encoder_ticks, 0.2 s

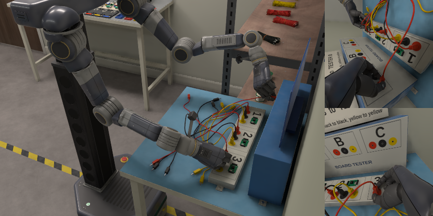R joints -15 23 30 70 38 -51 1, 623 -116 47, 21 73 -65, 96 -26 2, 9, tips 15 30 124, 16 64 126, 6 44 74, -10 40 66, -21 39 59. L joints 7 53 -2 50 35 -74 -122, 718 181 139, 70 12 -71, 10 96 25, 0, tips 19 -39 124, 16 -63 124, 7 -44 67, -10 -41 60, -22 -41 54. Torso joints 612. Base. Camera 850 -964 896, -39 70 -59, 89 45 -5
1878,2305,2388,2848,2477,1473,2054,9,15,30,124,16,64,126,6,44,74,-10,40,66,-21,39,59,2125,2655,2023,2617,2449,1207,665,0,19,-39,124,16,-63,124,7,-44,67,-10,-41,60,-22,-41,54,612,0,0,2048

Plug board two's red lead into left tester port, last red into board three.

1878,2306,2388,2848,2477,1473,2054,9,15,29,124,15,64,125,6,44,74,-10,40,66,-21,39,60,2125,2654,2023,2613,2449,1210,663,1,20,-38,124,16,-65,124,6,-44,67,-10,-41,60,-22,-41,54,612,0,0,2048
